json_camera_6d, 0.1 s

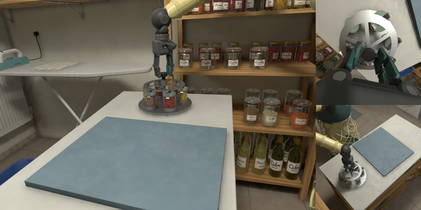R 26 -152 1040, 5 93 37, -94 17 -30, 45. Base. Camera 410, -6 -93 -37
{"arm": {"position": [0.026, -0.152, 1.040], "rotation": [0.344, 0.334, -0.878, -0.938, 0.175, -0.301], "gripper": 0.045}, "base": [0.000, 0.000, 0.000]}

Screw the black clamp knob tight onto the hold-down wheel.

{"arm": {"position": [0.026, -0.151, 1.040], "rotation": [0.714, 0.225, -0.663, -0.698, 0.300, -0.650], "gripper": 0.045}, "base": [0.000, 0.000, 0.000]}
